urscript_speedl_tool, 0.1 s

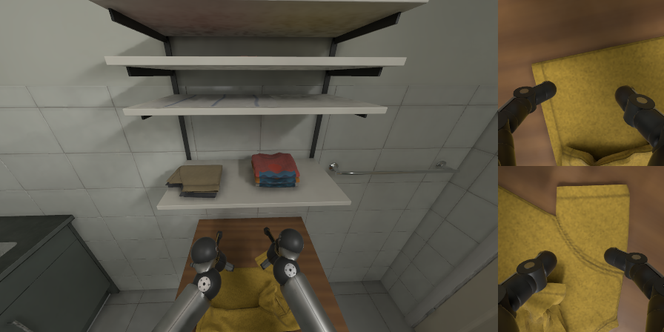R 94 664 413, -14 93 34, 81 -8 58, 42, tips 0 -31 145, 23 103 129, 0 28 146, -23 103 129. L -120 666 389, 4 93 36, 97 5 -24, 52, tips 0 40 145, 23 -102 130, 0 -30 147, -23 -103 129. Base. Head -3 29. Camera 1537, 0 48 88, 100 0 0

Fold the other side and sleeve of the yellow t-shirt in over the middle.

speedl(in_tool([0.024, 0.012, 0.023, 0.14, -0.07, -0.65]), a=5) # right
rq_move(186) # right
set_thumb([0.000, 0.027, -0.004]) # right
set_index([0.000, -0.007, 0.012]) # right
set_middle([0.000, -0.043, -0.010]) # right
set_ring([0.000, 0.000, 0.000]) # right
speedl(in_tool([-0.006, -0.017, 0.015, -0.10, -0.10, 0.39]), a=5) # left
rq_move(174) # left
set_thumb([0.000, -0.037, 0.000]) # left
set_index([0.000, 0.000, 0.000]) # left
set_middle([0.000, 0.017, 0.001]) # left
set_ring([0.000, 0.000, 0.000]) # left
set_base([0.000, 0.000, 0.00])
set_head([0.00, 0.00])
